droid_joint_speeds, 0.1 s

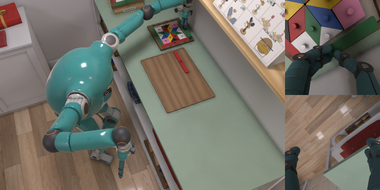R joints 37 124 8 91 -56 104 106, 407 -452 247, 0 0 -100, 0 100 0, 126, tips 0 -75 146, 12 74 147, -12 74 147. L joints 95 90 -67 33 -83 95 56, 481 698 63, 0 0 -100, 3 100 0, 2, tips 0 10 146, 12 -9 147, -12 -8 147. Torso joints 373. Base. Camera 620 -884 1443, -16 54 -82, 96 26 -1

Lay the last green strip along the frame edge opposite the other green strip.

[-0.01, 0.01, 0.01, 0.00, 0.00, -0.01, 0.00, 0.00, 0.000, 0.000, 0.000, 0.000, 0.000, 0.000, 0.000, 0.000, 0.000, -0.13, -0.02, 0.02, 0.01, 0.08, -0.08, 0.08, 1.00, 0.000, 0.000, 0.000, 0.000, 0.000, 0.000, 0.000, 0.000, 0.000, 0.000, 0.000, 0.000, 0.00]
